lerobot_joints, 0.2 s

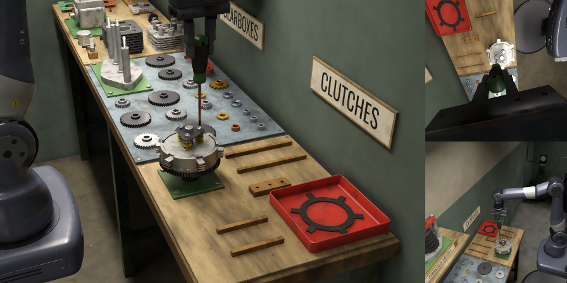R joints -13 18 78 0 84 97, 466 94 311, -1 -1 -100, -99 -10 1, 31. Torso joints 478. Base. Camera 83 -880 715, 33 79 -51, 92 -39 0
{"j1.pos": -13.1, "j2.pos": 18.4, "j3.pos": 77.7, "j4.pos": -0.2, "j5.pos": 84.3, "j6.pos": 97.2, "grip.pos": 28, "t1.pos": 478.0, "forward.pos": 0.0, "left.pos": 0.0, "turn_left.pos": 0.0}

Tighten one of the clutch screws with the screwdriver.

{"j1.pos": -12.9, "j2.pos": 18.9, "j3.pos": 77.1, "j4.pos": -0.1, "j5.pos": 84.6, "j6.pos": 68.1, "grip.pos": 19, "t1.pos": 478.1, "forward.pos": 0.0, "left.pos": 0.0, "turn_left.pos": 0.0}
